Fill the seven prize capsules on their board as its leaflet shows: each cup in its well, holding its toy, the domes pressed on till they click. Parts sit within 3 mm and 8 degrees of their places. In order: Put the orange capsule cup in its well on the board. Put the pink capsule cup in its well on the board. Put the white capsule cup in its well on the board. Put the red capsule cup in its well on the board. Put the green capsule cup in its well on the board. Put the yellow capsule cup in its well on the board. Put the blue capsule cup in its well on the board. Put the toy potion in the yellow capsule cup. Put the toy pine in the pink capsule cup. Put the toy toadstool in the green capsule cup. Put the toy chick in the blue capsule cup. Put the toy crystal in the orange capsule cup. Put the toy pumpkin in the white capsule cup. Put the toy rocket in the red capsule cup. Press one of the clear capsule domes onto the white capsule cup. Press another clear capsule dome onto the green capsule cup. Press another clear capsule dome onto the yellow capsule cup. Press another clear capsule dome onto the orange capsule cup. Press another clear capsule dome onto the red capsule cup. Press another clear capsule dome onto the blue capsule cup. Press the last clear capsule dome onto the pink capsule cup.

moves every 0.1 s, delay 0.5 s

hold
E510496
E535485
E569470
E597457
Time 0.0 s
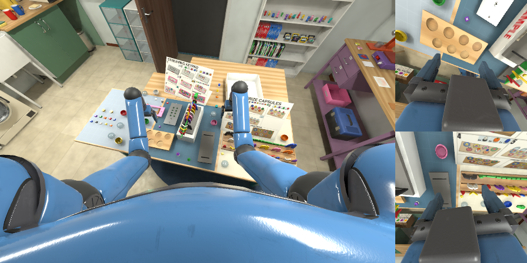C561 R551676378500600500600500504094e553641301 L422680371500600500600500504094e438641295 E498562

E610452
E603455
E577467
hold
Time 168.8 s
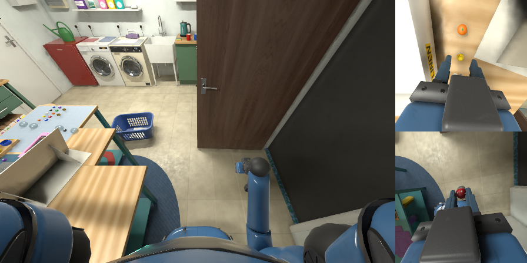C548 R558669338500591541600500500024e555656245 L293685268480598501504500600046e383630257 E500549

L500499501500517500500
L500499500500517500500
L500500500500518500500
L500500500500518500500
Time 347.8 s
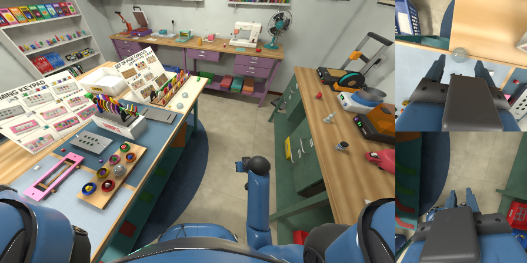C548 R559669339500591541600500501025e555656246 L280638305481598507532500595072e366595276 E500549

L500517500
L500515500
L500514500
L500509500
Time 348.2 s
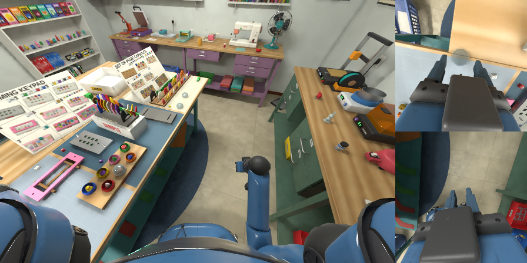C548 R559669339500591541600500501025e555656246 L280644304481598506531500595066e366596276 E500549

hold
hold
L501499499500500500478
hold
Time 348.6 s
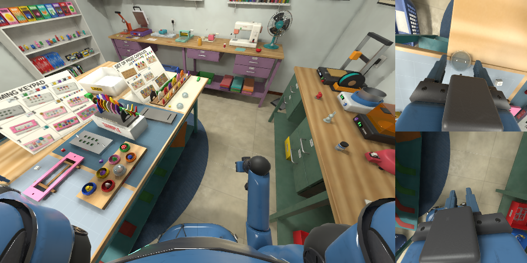C548 R559669339500591541600500501025e555656246 L279652304481598506531500595066e366597276 E500549

L500500500
hold
hold
hold
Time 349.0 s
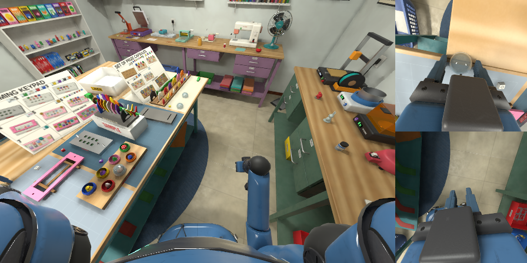C548 R559669339500591541600500501025e555656246 L279654304481598506531500595066e366597276 E500549

hold
hold
L500498500
L500493500500500500496
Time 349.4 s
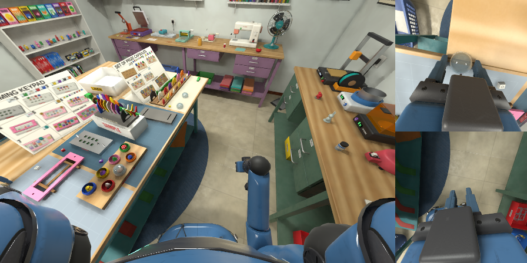C548 R559669339500591541600500501025e555656246 L279654304481598506531500595056e366598276 E500549

L500485500
L500476500
L500469500
L500465500
L500466500
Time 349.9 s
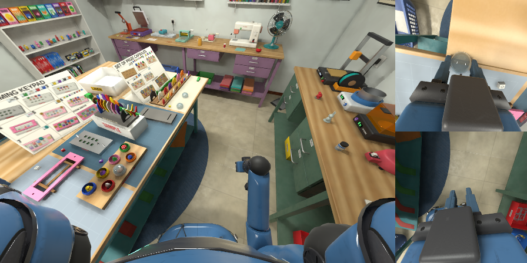C548 R559669339500591541600500501025e555656246 L279654304481598506531501595048e366598276 E500549

L500473499
L500482499
L500491500
hold
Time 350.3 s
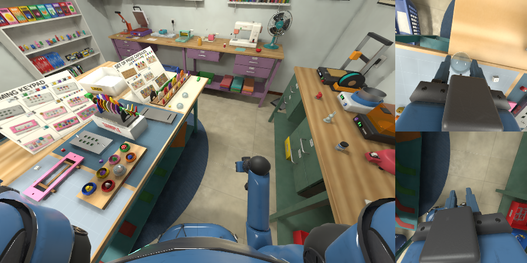C548 R559669339500591541600500501025e555656246 L279644304481598506531501595048e366596276 E500549

hold
hold
L500499500
R500497500 L500496500
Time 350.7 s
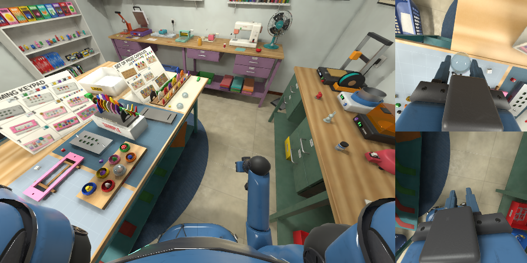C548 R559669339500591541600500501025e555656246 L279632304481598506531501595048e365592276 E500549

R500491500e500492500 L500491500e500493500
R500486500e500484499 L500486500e500486499
R501482499e500480499 L500481499e500481499
R501477499e500480501 L501477499e500480500
R500474500e500480503 L501473500e499478500
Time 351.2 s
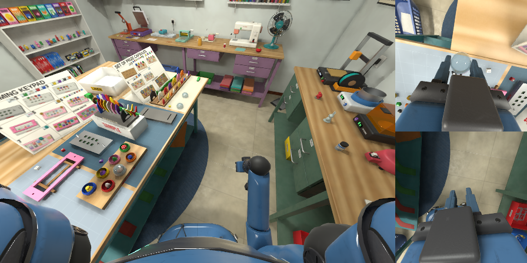C548 R559669339500591541600500501025e555656246 L279632304481598506531501595048e364592277 E500549

R500477500e500480502 L500477500e499478500
R500480500e500480500 L500480500e500479500
R500480500e500479500 L500480500e500480500
R500479500e500479500 L500479500e500479500
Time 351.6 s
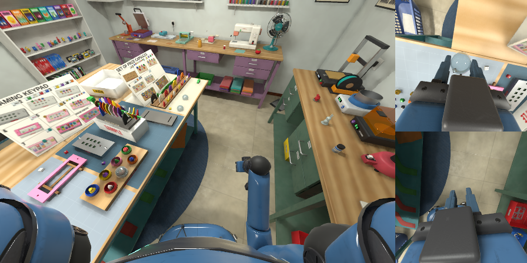C548 R559668339500591541600500501025e555657246 L279631304481598506531500595048e364593276 E500549

R500479500e500479500 L500479500e500479500
R500479500e500479500 L500478500e500479500
R500479500e500479500 L500478500e500479500
R500479500e500479500 L500479500e500479500
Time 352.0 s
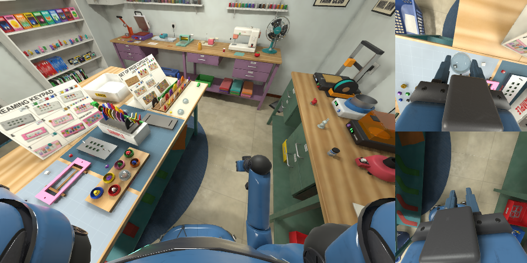C548 R559667339500591541600500501025e555657247 L279630304481598506531501595048e364592276 E500549

R500480499e500479499 L500480500e500480499
R500480499e500480499 L500480499e500480499
R500480500e500480500 L500479499e500480499
R500480500e500480500 L500479500e500480500
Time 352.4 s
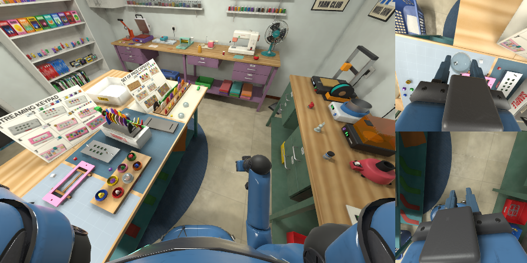C548 R559667339500591541600500501025e555657248 L279630304481598506531501595048e364592277 E500549

R501480500e500480500 L500480500e500480500
R501481500e500480500 L501481500e500481500
R500482500e500480499 L501482500e500482500
R500486500e500480496 L500486500e501483500
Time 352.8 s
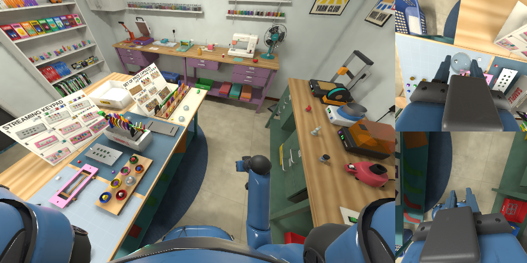C548 R559667339500591541600500501025e555657247 L279630304481598506531500595048e364592277 E500549

R500491500e500486496 L500492500e501488499
hold
R500499500 L500499500
hold
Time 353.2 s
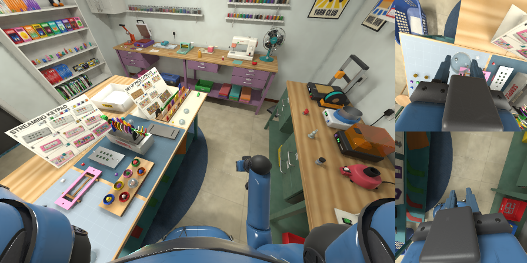C548 R559667339500591541600500501025e555657247 L279630304481598506531501595048e364592276 E500549

hold
hold
B501498500
B505488500
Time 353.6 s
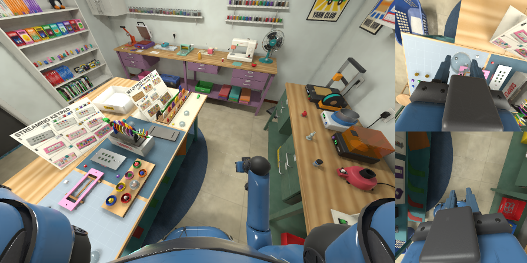C548 R559669339500591541600500501025e555656246 L279632304481598506531500595048e365592277 E500549

B510475500
B513465500
B512466499
B509475499
hold
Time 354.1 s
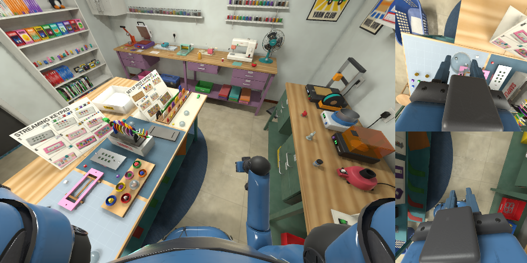C548 R559669339500591541600500501025e555656246 L279632304481598506531500595048e365592277 E500549

hold
hold
hold
hold
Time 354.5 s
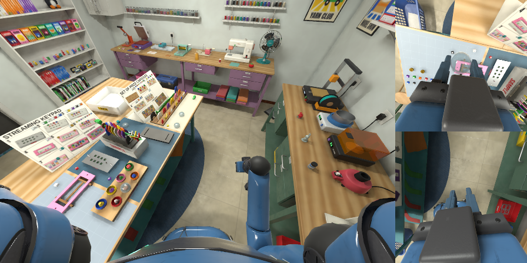C548 R560669339500591541600499501025e558656247 L280632304482598506531500595048e367592277 E500549

hold
hold
hold
hold
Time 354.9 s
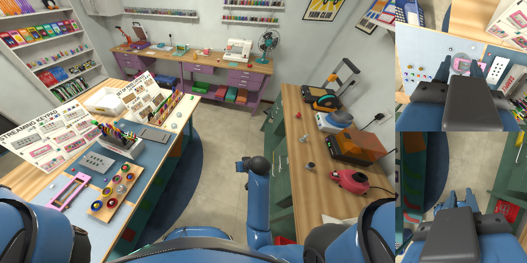C548 R560669339500591541600500501025e556656247 L280632304481598506531500595048e366592277 E500549

hold
L510506505500501500500
L526508511500503500500
L537513515500505500500
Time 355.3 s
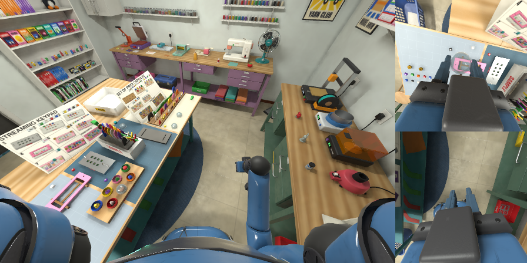C549 R558669339500591541600500501025e553656246 L279631304481598505531501595048e363592276 E500549

L540516517500505500500
L542520518500505500500
L543521518500506499500
L544522519500507500500
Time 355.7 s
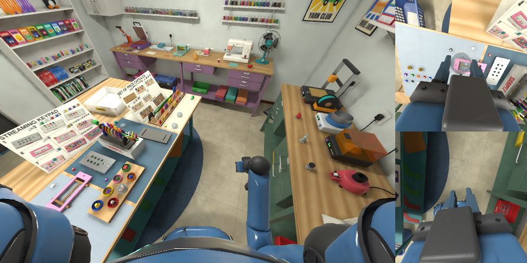C548 R560669339500591541600499501025e556656247 L281633305481598506531500595048e367595277 E500549

L545521519501507501500
L546520520501508501500
L545519520502508502500
L544520520501508502500
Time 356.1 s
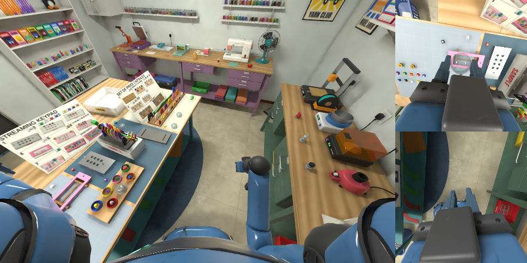C548 R559669339500591541600500501025e554656246 L297639312481598507538501592048e376614279 E500549

L545521519501508500500
L545521519500509499500
L545520519499509498500
L545520519499509498500
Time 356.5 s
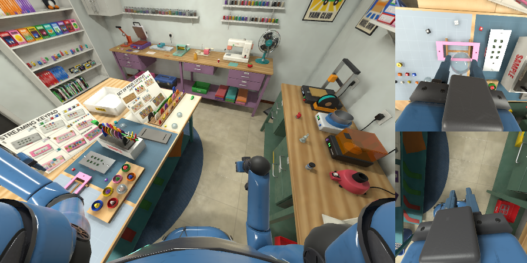C548 R559669339500591541600500501025e555656246 L317649320480597510548500588048e391629280 E500549

L545520518499510498500
L545520518499510498500
L545520518499510498500
L545520519499511499500
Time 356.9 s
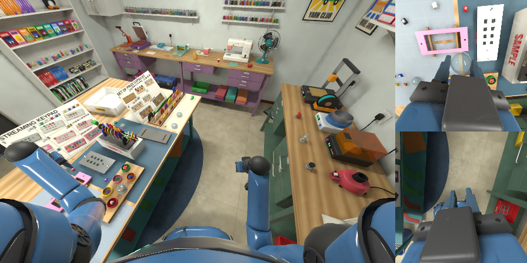C548 R559669339500591541600500501025e555656246 L337658329480597514559500581048e405640280 E500549

L545520519500511499500
L542519517500510499500
L537517515500510499500
L531514513501509500500
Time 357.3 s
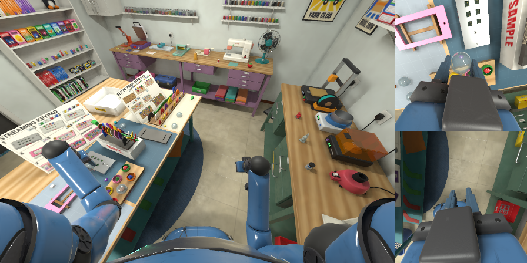C548 R559669339500591541600500501025e555656246 L357667337485598515570500571048e417646279 E500549

L525511511501507500500
L515505506
hold
L500500500
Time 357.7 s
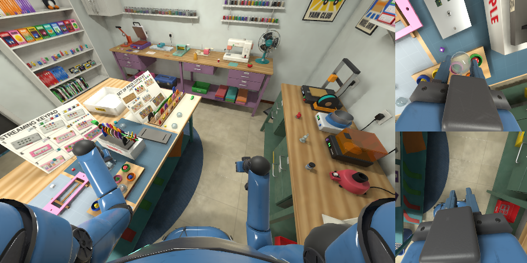C548 R559669339500591541600500501025e555656246 L376676345488598516581500559048e427649277 E500549

hold
hold
hold
L501499500
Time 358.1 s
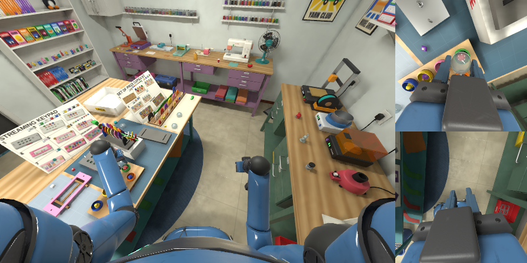C548 R559669339500591541600500501025e555656246 L387681350490598517586500551048e431651276 E500549

hold
hold
hold
L501509501
L502519501
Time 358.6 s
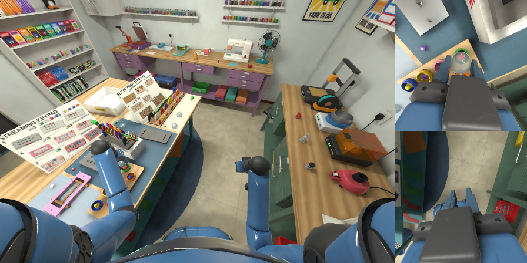C548 R559669339500591541600500501025e555656246 L387681350490598517586500551048e431651276 E500549

L502520501
L501516500
L501509499
hold
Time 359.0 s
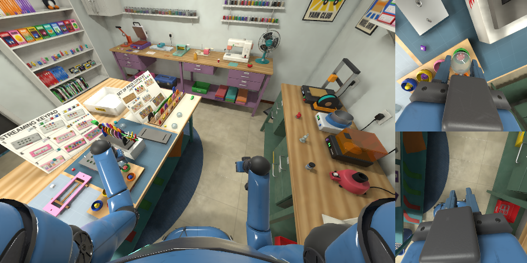C548 R559669339500591541600500501025e555656246 L387681350490598518586500551048e431651276 E500549

hold
hold
L499501500
L499502500
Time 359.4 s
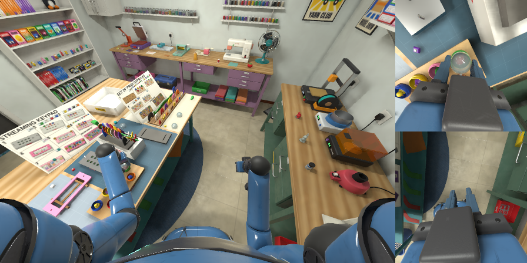C548 R559669339500591541600500501025e555656246 L388689351490598517586500551049e433652274 E500549

L500502500
L500502500
L500503500
L500503500
hold
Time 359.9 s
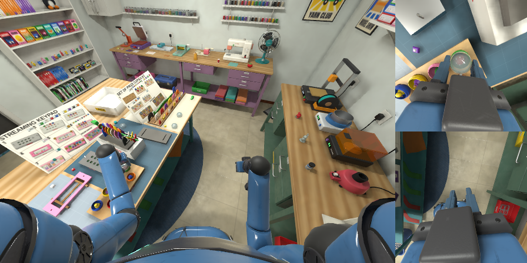C548 R559669339500591541600500501025e555656246 L388689351490598517586500551050e433652274 E500549

hold
hold
L500502500
L500505500
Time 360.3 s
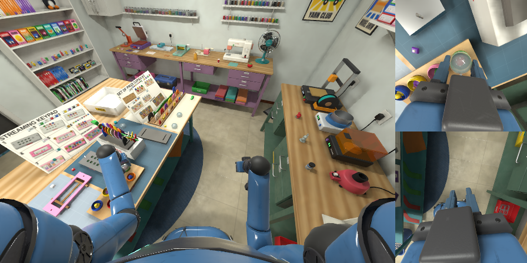C548 R559669339500591541600500501025e555656246 L388690351490598517586500551051e433652273 E500549

L500506500
L500506500
L500508500
L500510500
hold
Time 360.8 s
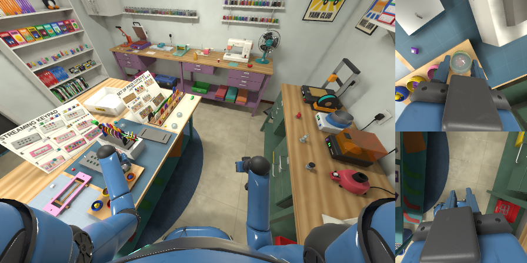C548 R559669339500591541600500501025e555656246 L388691351490598517586500551051e433652273 E500549

hold
L501505499
L501501499
L500497499
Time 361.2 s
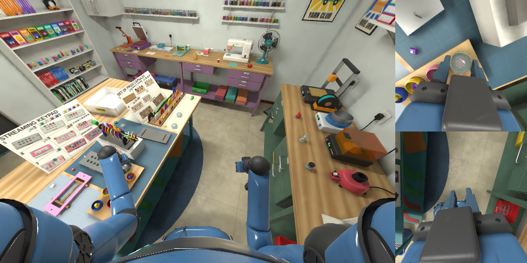C548 R559669339500591541600500501025e554656247 L387692351490598518586500551051e433652274 E500549

L500493500
L500490500
L501490500
L500494500
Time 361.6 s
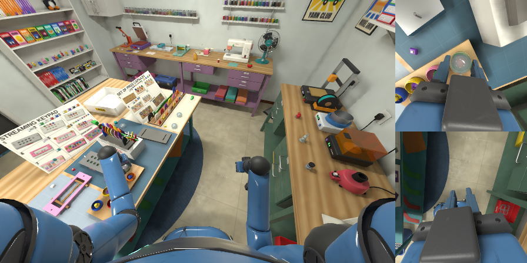C548 R559669339500591541600500501025e555656246 L387692351489598518586500551051e433652273 E500549

L500498500499500500500
hold
hold
hold
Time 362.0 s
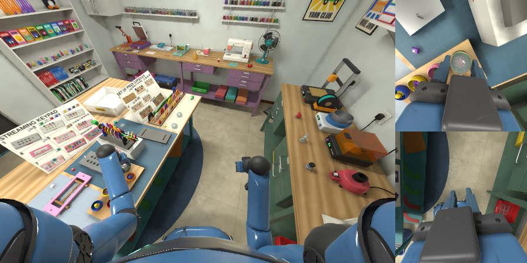C548 R559669339500591541600500501025e555656246 L388689351490598517586500551051e433652273 E500549

L501504499
L502508499
L501508500
L500506500500500500512
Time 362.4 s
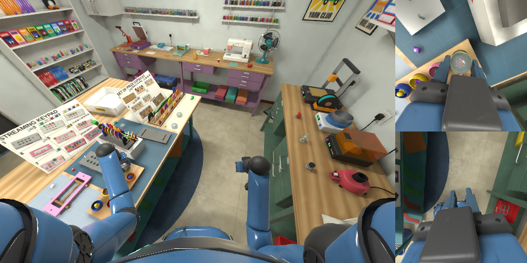C548 R559669339500591541600500501025e555656246 L388688351490598517586500551051e433652274 E500549

R500500500 L500503500
L500501500
hold
L500498500
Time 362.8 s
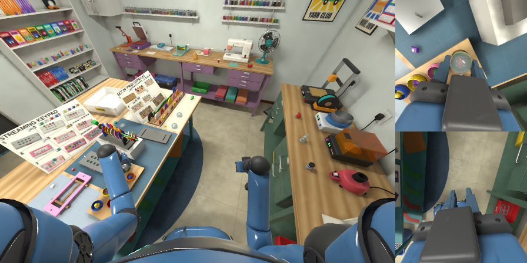C548 R559669339500591541600500501025e555656246 L388690351490598517586500551051e433652274 E500549

L500492500
L500484500
L500479500
L500477500
